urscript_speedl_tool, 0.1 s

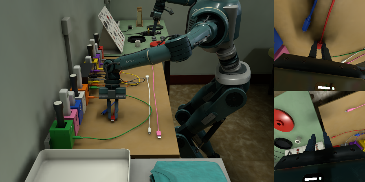R 106 458 1886, -21 98 3, -11 1 -99, 26. L -113 620 1052, -1 94 -34, 100 1 -2, 16. Base. Camera 638, -1 43 90, 100 2 0

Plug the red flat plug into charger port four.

speedl(in_tool([0.000, 0.000, 0.000, 0.00, 0.00, 0.00]), a=5) # right
rq_move(196) # right
speedl(in_tool([-0.046, -0.003, -0.184, 0.10, -0.01, 0.34]), a=5) # left
rq_move(254) # left
set_base([0.000, 0.000, 0.00])
